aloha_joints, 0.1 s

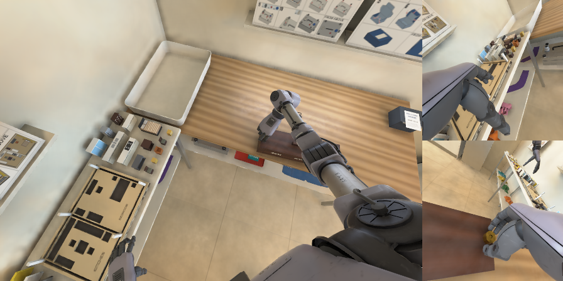R joints 18 33 57 61 -101 -125, 377 -469 894, 2 -1 -100, -31 95 -1, 34, tips 15 22 124, 23 72 126, 5 71 125, -11 40 66, -27 38 59. L joints -52 0 139 0 -43 0, 224 271 1000, 12 0 -99, -99 0 -12, 96, tips 15 12 123, 26 -105 124, 5 -106 125, -16 -106 122, -40 -102 103. Torso joints 642. Base. Head -31 68. Camera 209 -30 1731, 33 -20 -92, -52 -85 0
[-0.900, 0.000, 2.418, -0.002, -0.747, -0.002, 1.00, 0.015, 0.012, 0.123, 0.026, -0.105, 0.124, 0.005, -0.106, 0.125, -0.016, -0.106, 0.122, -0.040, -0.102, 0.103, 0.319, 0.568, 0.998, 1.067, -1.764, -2.186, 0.36, 0.015, 0.022, 0.124, 0.023, 0.072, 0.126, 0.005, 0.071, 0.125, -0.011, 0.040, 0.066, -0.027, 0.038, 0.059, 0.642, 0.000, 0.000, 0.000, -0.548, 1.179]

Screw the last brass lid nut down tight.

[-0.902, 0.002, 2.419, 0.001, -0.747, 0.000, 1.00, 0.015, 0.012, 0.123, 0.026, -0.105, 0.124, 0.005, -0.106, 0.125, -0.016, -0.106, 0.122, -0.040, -0.102, 0.103, 0.446, 0.468, 0.854, 0.765, -1.919, -2.570, 0.35, 0.015, 0.022, 0.124, 0.023, 0.072, 0.126, 0.005, 0.071, 0.125, -0.011, 0.041, 0.066, -0.027, 0.038, 0.059, 0.642, 0.000, 0.000, 0.000, -0.545, 1.179]
